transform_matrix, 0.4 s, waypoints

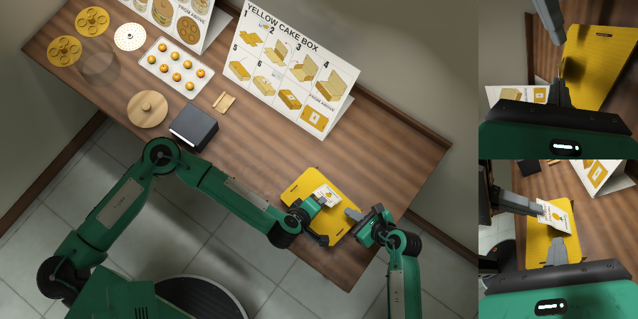R 614 -327 145, 22 73 -64, 96 -29 0, 0. L 602 -242 158, 73 -22 -65, -62 19 -76, 0. Base. Camera 201 -279 1670, 25 19 -95, 49 -87 -5
right matrix: 0.189 0.957 0.220 0.614 0.614 -0.290 0.734 -0.327 0.766 -0.004 -0.643 0.145; gripper: 0.000
left matrix: -0.289 -0.618 0.731 0.602 -0.957 0.188 -0.219 -0.242 -0.002 -0.763 -0.646 0.158; gripper: 0.000
base: 0.000 0.000 0.000

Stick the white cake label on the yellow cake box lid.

right matrix: 0.190 0.957 0.220 0.614 0.614 -0.290 0.734 -0.327 0.766 -0.004 -0.643 0.145
left matrix: -0.283 -0.621 0.731 0.598 -0.959 0.183 -0.216 -0.243 0.000 -0.762 -0.647 0.151
